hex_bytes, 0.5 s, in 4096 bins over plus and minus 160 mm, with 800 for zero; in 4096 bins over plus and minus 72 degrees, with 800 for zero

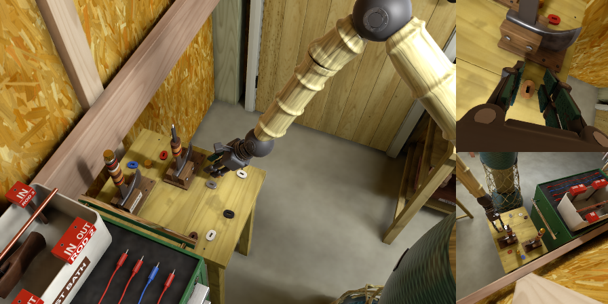R -42 1162 744, -59 79 16, 26 0 96, 35. Camera 1215, 0 82 57, 100 0 0

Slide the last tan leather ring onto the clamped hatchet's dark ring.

7747FF8BB8058017F7B0A
